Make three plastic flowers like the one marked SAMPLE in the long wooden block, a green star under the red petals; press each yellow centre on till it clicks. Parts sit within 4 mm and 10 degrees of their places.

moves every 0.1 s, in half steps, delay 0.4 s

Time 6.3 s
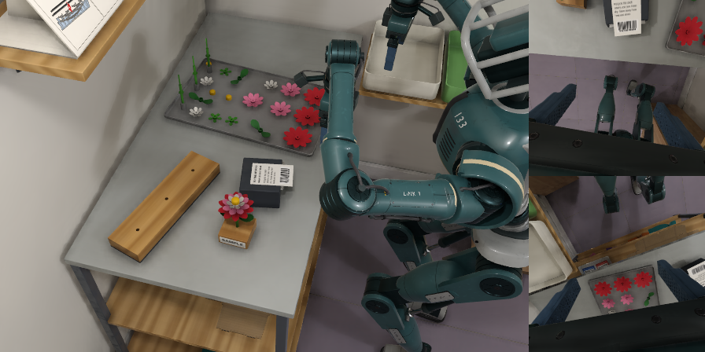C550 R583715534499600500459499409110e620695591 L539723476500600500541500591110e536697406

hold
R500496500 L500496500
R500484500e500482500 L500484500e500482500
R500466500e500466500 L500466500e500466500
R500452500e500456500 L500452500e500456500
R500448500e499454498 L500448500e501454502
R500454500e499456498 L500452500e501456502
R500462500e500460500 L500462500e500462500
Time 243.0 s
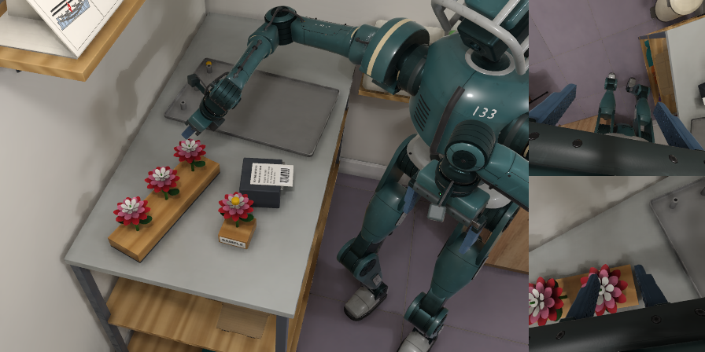C550 R450755513452582530554501584050e512708560 L574700389500600500433500574110e637673358

R526514600498502499486e559438533
R526518600
R526522600
R526526600
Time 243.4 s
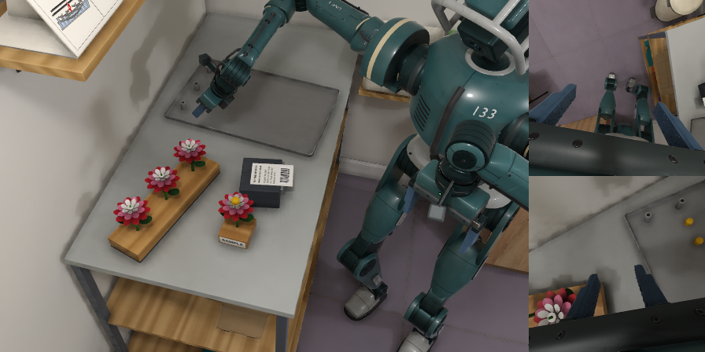C550 R455757534452582530554500584050e524691574 L574700389500600500433500574110e637673358

R525530597
R525536595
R523544591
R523552589e509502505
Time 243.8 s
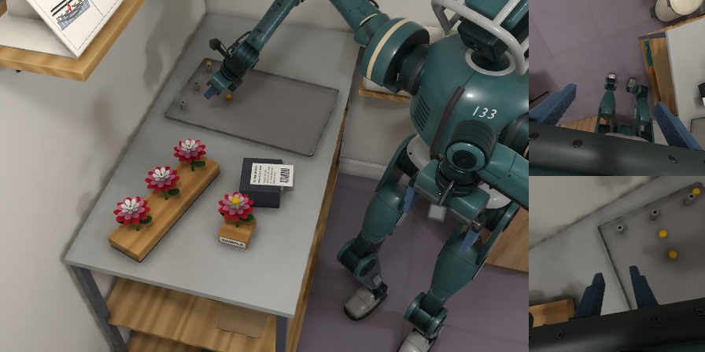C550 R461761556452582530554501584036e536678580 L574700389500600500433500574110e637673358

R521556575e502516507
R516560557e492526506
R511558539e486532504
R506548523
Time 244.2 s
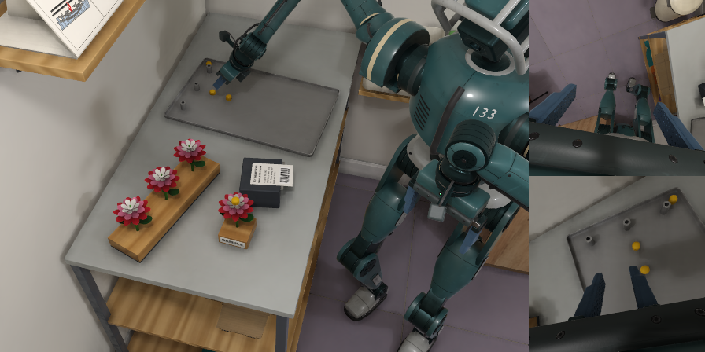C550 R466770576452583530554501584036e542672581 L574700389500600500433500574110e637673358

R503534511
R501522504
R500512500
R501506498
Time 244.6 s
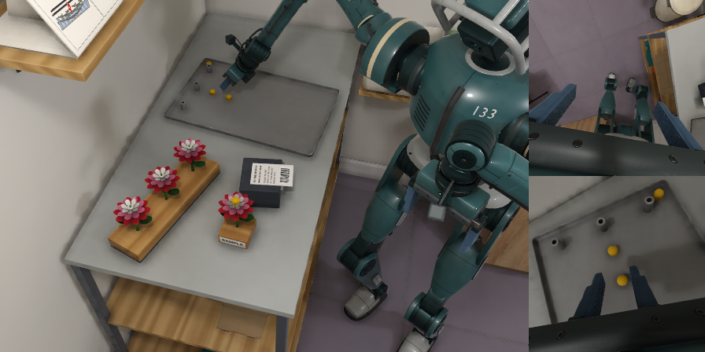C550 R469782587452583530554501584036e541677582 L574700389499600500433500574110e637673358

hold
hold
hold
R498514499500500500494
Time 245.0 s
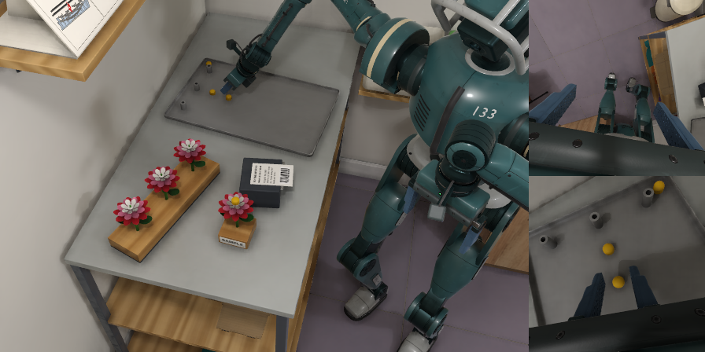C550 R469787588452582530554501584036e539681582 L574700389500600500433500574110e637673358

R497528497
R497534497
R496528499
R500518500
R500508500
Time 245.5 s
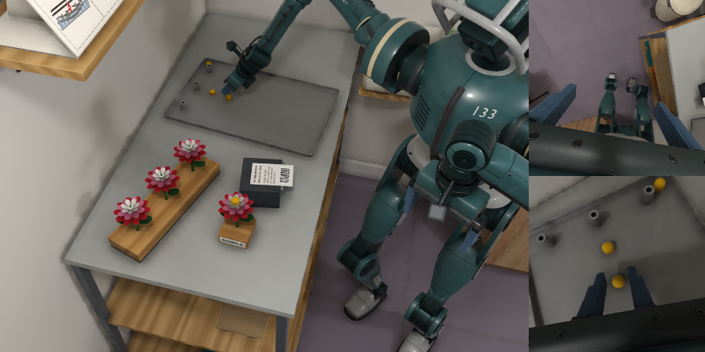C550 R469789588452583530554501584030e538681582 L574700389500600500433500574110e637673358

hold
hold
R500500500501500498470
hold
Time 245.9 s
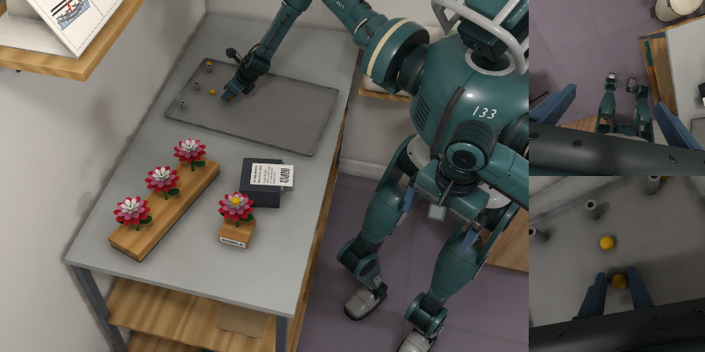C550 R468794587452582530554501584030e535685581 L574700389500600500433500574110e637673358

hold
hold
hold
hold
R500488500
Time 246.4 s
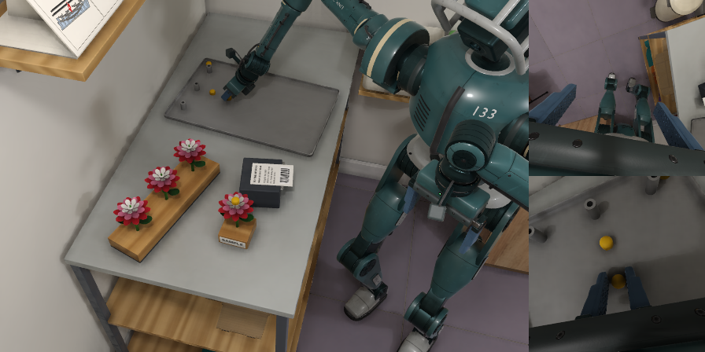C550 R468794587453583530554500584021e535685581 L574700389500600500433500574110e637673358

R501472498
R498454493499498502500
R494440486
R486430464500496500500e524464503
R478428443501492498500
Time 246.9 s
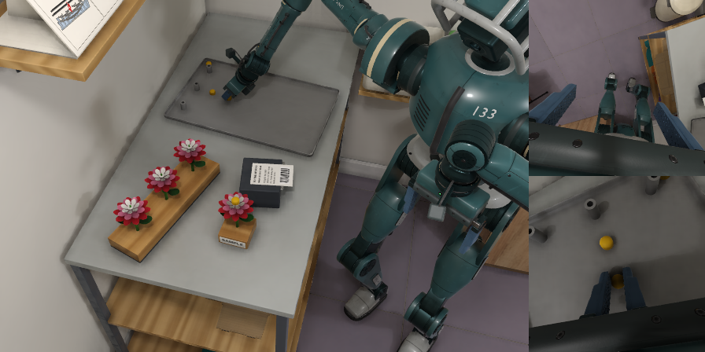C550 R468792587453583530554500584019e536684581 L574700389500600500433500574110e637673358

R470434426500490500500
R469444417500488500500
R467454410500486500500
R465462408500486500500e484516497
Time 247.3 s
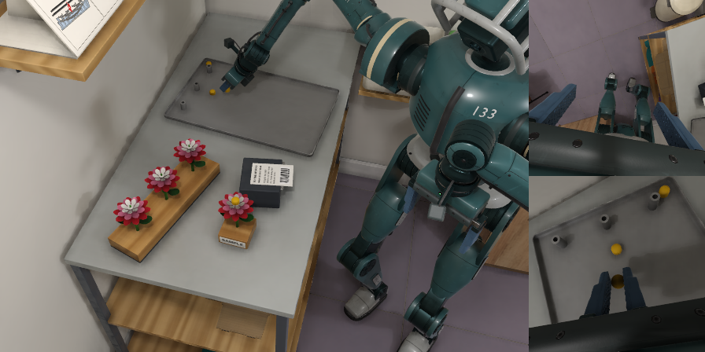C550 R467781584452583529553501585019e540678582 L574700389500600500433500574110e637673358

R464468405500486500500
R463470403500486500500
R465476404500484500500
R463478401500482500500
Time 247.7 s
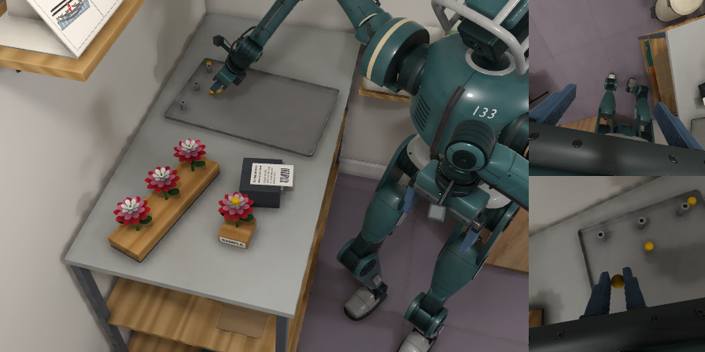C550 R460767564449583525544500590019e539676580 L574700389500600500433500574110e637673358

R463480401499482502500
R463484401499484502500
R461486400500484500500
R461488400500482500500
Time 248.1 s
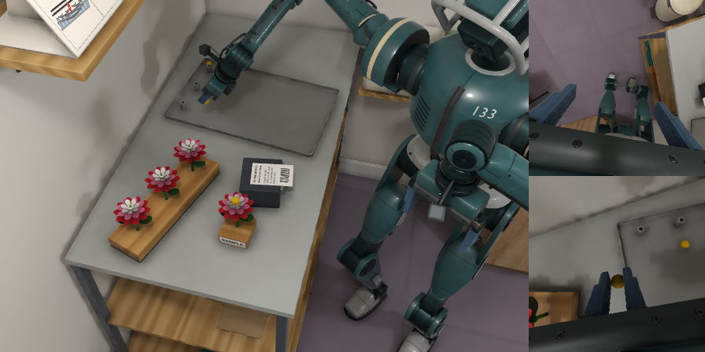C550 R452761543447583519534500594019e531683578 L574700389500600500433500574110e637673358

R463488401500482500500
R464490399499484502500
R464492399499484502500
R464492399500484500500e456552430
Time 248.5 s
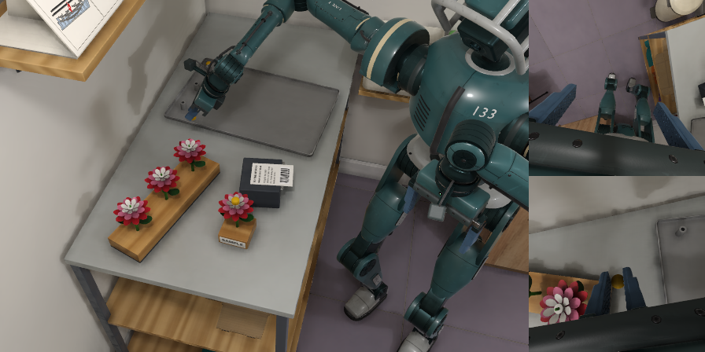C550 R445758525445583513523500597019e523693573 L574700389500600500433500574110e637673358

R464494399500484500500e458540425
R464496399499484502500
R463498401499486502500
R463500401500488500500
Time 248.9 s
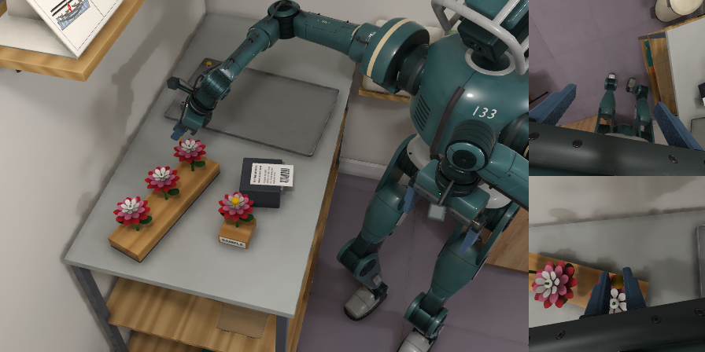C550 R437755501444583505509500600019e510710557 L574700389500600500433500574110e637673358

R464502399500488500500
R463502401499490502500
R467504410499492502500
R471506424499494502500
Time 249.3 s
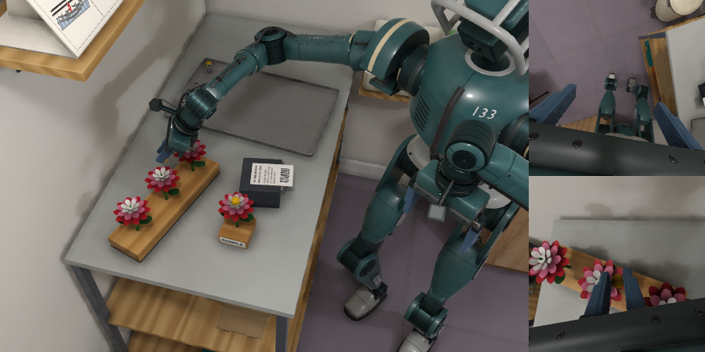C550 R430754482444583500500500600019e504715544 L574700389500600500433500574110e637674358

R478508441
R484508457
R491510476
R493510488
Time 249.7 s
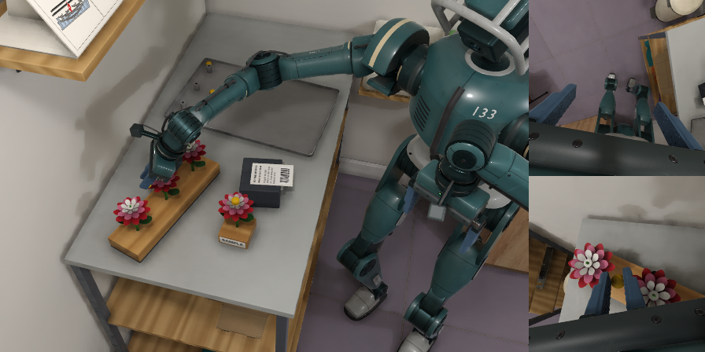C550 R422755461444583496492500600019e499718523 L574700389500600500433500574110e637673358

hold
hold
hold
R498500501
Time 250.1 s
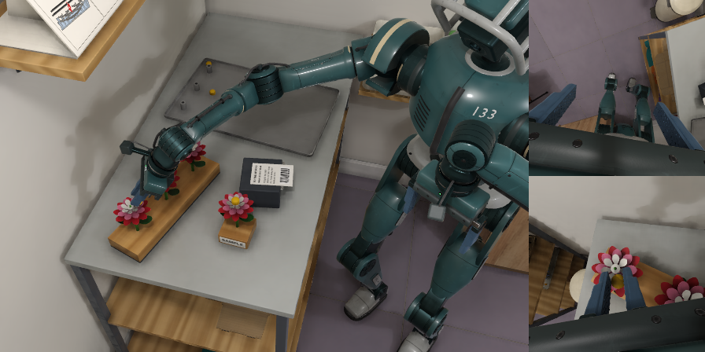C550 R419757451444583495491500600019e499718510 L574700389500600500433500574110e637674358

R494500500
R490500499
R488500498
R488500498
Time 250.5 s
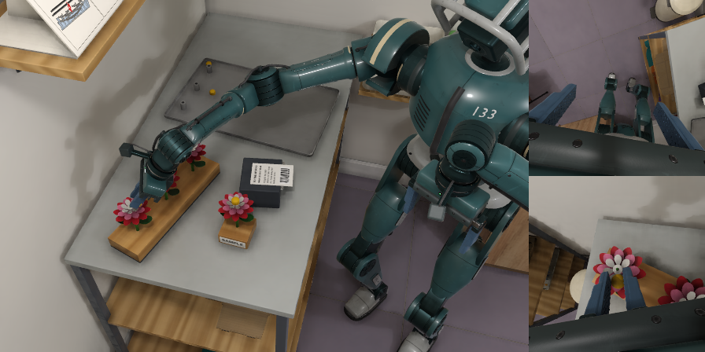C550 R418757450444583495491500600019e499718510 L574700389500600500433500574110e637674358

R487500500
R489500501
R492502500
R494504498
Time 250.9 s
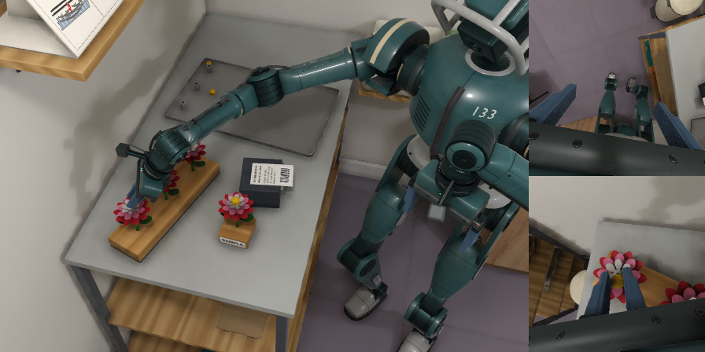C550 R416758450444583495491500600019e499717508 L574700389500600500433500574110e637674358

R496506501
R498506501
R500508500
R500510500
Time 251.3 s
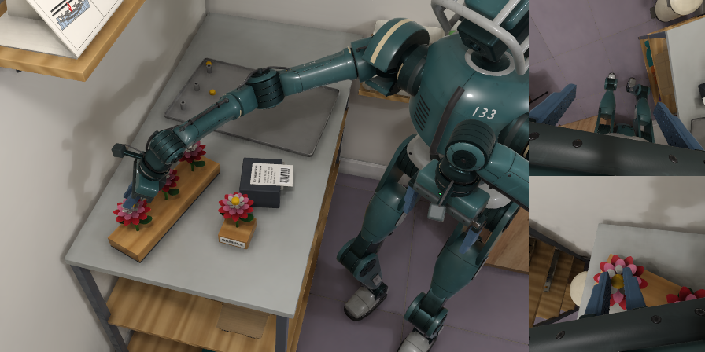C550 R414758450444583495491500600019e499717506 L574700389500600500433500574110e637674358

R500512500
R500514500
R499514502
R500502500
